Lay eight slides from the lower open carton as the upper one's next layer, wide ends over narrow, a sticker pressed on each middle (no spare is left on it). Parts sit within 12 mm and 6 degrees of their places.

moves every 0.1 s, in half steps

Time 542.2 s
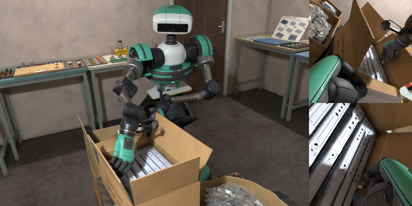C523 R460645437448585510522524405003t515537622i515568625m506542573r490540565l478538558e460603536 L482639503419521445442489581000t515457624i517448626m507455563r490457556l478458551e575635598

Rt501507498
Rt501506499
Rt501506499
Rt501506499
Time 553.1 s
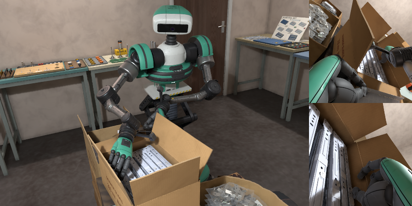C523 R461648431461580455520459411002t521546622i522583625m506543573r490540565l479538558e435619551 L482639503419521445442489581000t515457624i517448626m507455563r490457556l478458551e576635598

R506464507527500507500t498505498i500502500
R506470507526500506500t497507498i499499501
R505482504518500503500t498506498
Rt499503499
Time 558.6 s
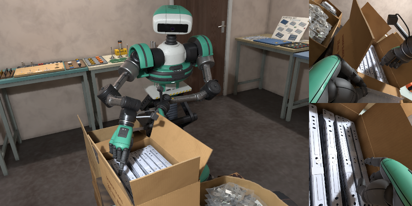C523 R465646451486599503479500402005t521564611i523626614m506543573r490540565l479538558e437616548 L482639503419521445442489581000t515457624i517448626m507455563r490457556l478458551e576635598

hold
R496506490503500499500
R489514478505500498500i500499501
R491520479504500500500
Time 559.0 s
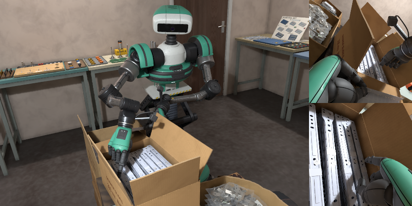C523 R463648449487599505479502402006t521564611i523627613m506543573r490540565l479538558e439616547 L482639503419521445442489581000t515457624i517448626m507455563r490457556l478458551e576635598

R494518487502500501500
R496510494i500501499
R498502499500500500500
hold
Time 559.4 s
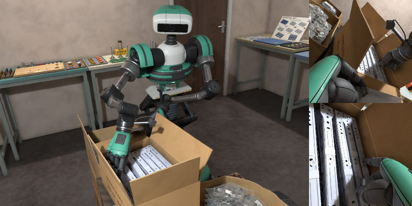C523 R463650447487599506479503402005t521564611i523626614m506543573r490540565l479538558e441616546 L482639503419521445442489581000t515457624i517448626m507455563r490457556l478458551e576635598

hold
R498502499i500502499
hold
R498502499
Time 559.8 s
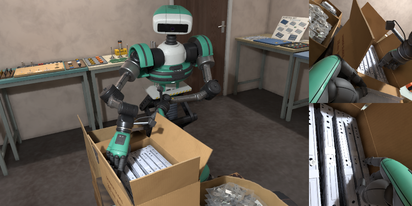C523 R462651447487599506479503402005t521564611i523626614m506543573r490540565l479538558e441616546 L482639503419521445442489581000t515457624i517448626m507455563r490457556l478458551e576635598

Ri500501499
hold
Ri501502499
Ri501501499
hold
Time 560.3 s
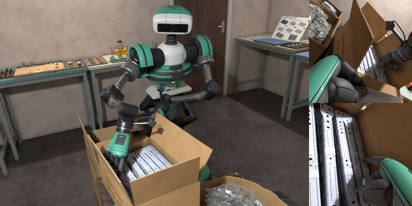C523 R462651447487599506479503402006t521564611i524628612m506543573r490540565l479538558e441616546 L482639503419521445442489581000t515457624i517448626m507455563r490457556l478458551e576635598

R500500500i500500501
Ri499498502
R502500501
Ri499500500
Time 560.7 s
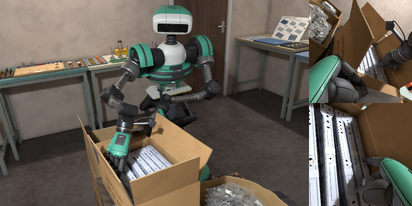C523 R462651447487599506479503402006t521564611i524626613m506543573r490540565l479538558e441616546 L482639503419521445442489581000t515457624i517448626m507455563r490457556l478458551e576635598

Ri499502499
hold
Ri500502499
R500502500i501502499
Ri502502499
Ri502502499
